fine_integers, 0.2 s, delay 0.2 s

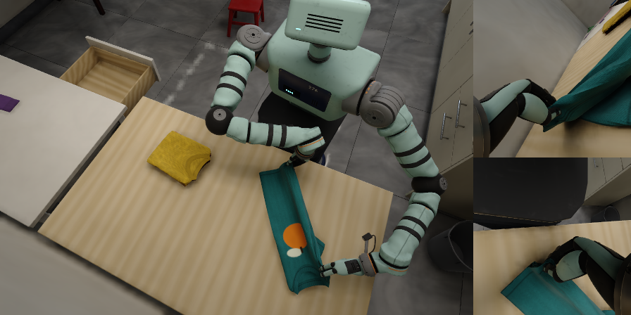R 282 81 70, 45 -42 -79, -57 54 -61, 0, tips 15 37 102, 18 49 105, 8 47 105. L 540 358 71, 35 -33 -88, -64 60 -48, 0, tips 14 -36 102, 17 -49 105, 2 -46 104. Base. Camera 739 179 995, -36 -27 -89, -57 82 -2
28247,8051,7041,-10905,25231,-8636,0,1476,3705,10210,1812,4876,10491,751,4695,10462,53977,35805,7146,-11466,26288,-6713,0,1429,-3629,10232,1721,-4872,10531,246,-4628,10408,0,0,0

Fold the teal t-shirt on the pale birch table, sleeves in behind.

26426,9828,5019,-10650,24705,-9489,0,1872,6761,8102,1628,2369,9085,450,3409,9760,52234,37582,5046,-11241,25777,-7601,0,1848,-6888,8032,1623,-2169,9018,401,-3523,9799,6,-6,-2
